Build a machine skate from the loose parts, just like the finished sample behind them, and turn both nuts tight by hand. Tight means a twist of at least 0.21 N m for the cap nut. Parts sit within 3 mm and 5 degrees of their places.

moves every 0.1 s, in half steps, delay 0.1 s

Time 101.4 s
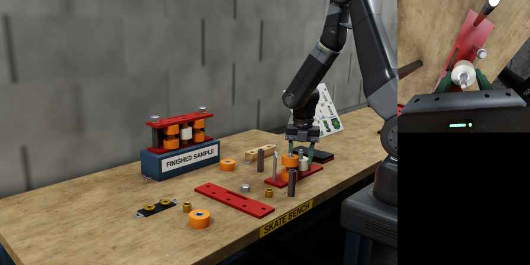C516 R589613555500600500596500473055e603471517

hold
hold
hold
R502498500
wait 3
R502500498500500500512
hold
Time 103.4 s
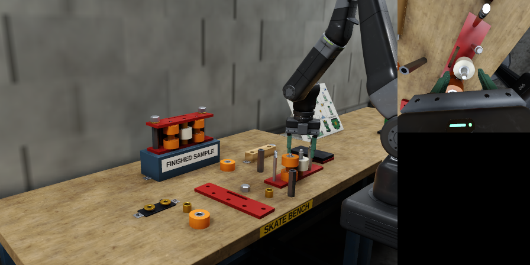C516 R588604554500600500596500473067e607467512

R460448451
R446468434
R435484423
R431496420
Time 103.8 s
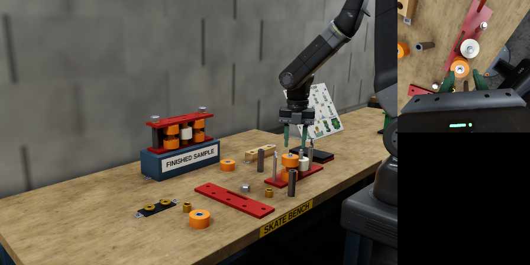C516 R579595543500600500596500473043e613463499

R433506420
R433518422
R435528425
R442542435
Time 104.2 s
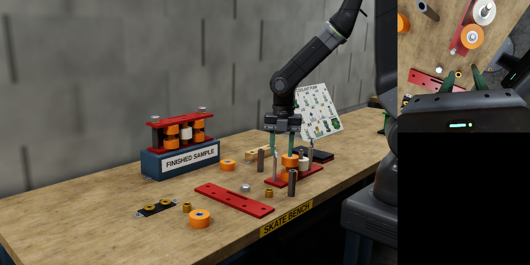C516 R564597525500600501596500473043e608463493

R453556446
R469568463
R484572481
R495560494
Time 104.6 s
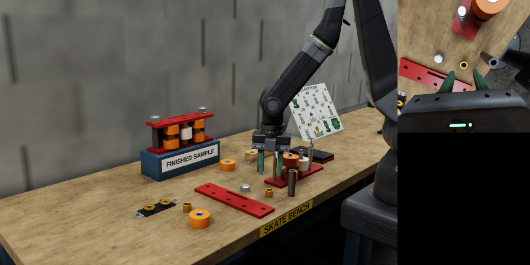C516 R554610515500600500596500473043e593468490

R502538498
R502516500
R502504500
hold
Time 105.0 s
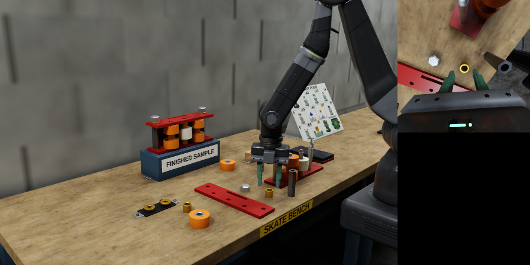C516 R554617515500600500596500473043e584473492

hold
hold
hold
R502500502
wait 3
R504504504
R508510505
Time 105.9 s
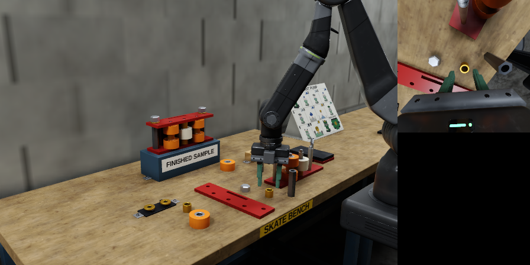C516 R554617515500600500596500473043e584474492

R508522505
R506530503
R504526502
R502518500
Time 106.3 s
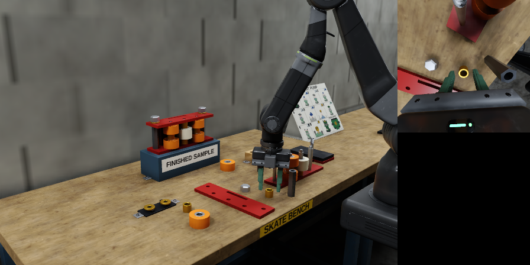C516 R555622516500600500596500473043e579476494

R502508500
hold
hold
R502500500500498500460
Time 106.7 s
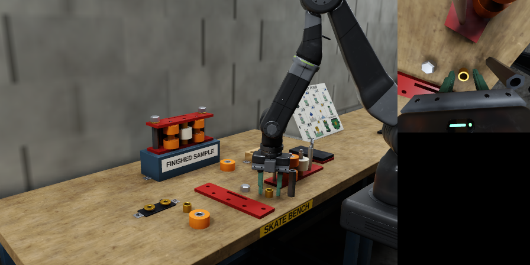C516 R555624516500600500596500473043e577478494

R502500500500498500460
R502498500500500500460
R502498500
R502500500500500500473
